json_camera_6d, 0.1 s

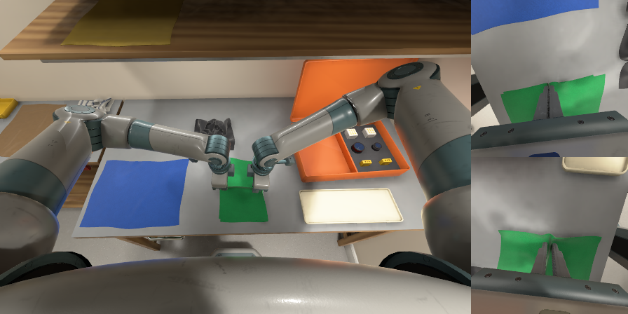R 79 121 770, -3 53 85, -5 85 -53, 13. L -45 117 773, 3 53 85, 5 -85 52, 2. Base. Head 0 58. Camera 1536, 0 -53 -85
{"right": {"position": [0.079, 0.121, 0.770], "rotation": [0.998, 0.060, 0.003, -0.050, 0.848, -0.527], "gripper": 0.013}, "left": {"position": [-0.045, 0.117, 0.773], "rotation": [-0.998, -0.027, 0.051, 0.050, -0.851, 0.524], "gripper": 0.002}, "base": [0.000, 0.000, 0.000], "head": [0.000, 1.014]}

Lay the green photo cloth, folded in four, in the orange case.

{"right": {"position": [0.079, 0.121, 0.770], "rotation": [0.998, 0.061, 0.003, -0.050, 0.848, -0.527], "gripper": 0.000}, "left": {"position": [-0.045, 0.117, 0.773], "rotation": [-0.998, -0.026, 0.049, 0.048, -0.851, 0.523], "gripper": 0.000}, "base": [0.000, 0.000, 0.000], "head": [-0.003, 1.013]}
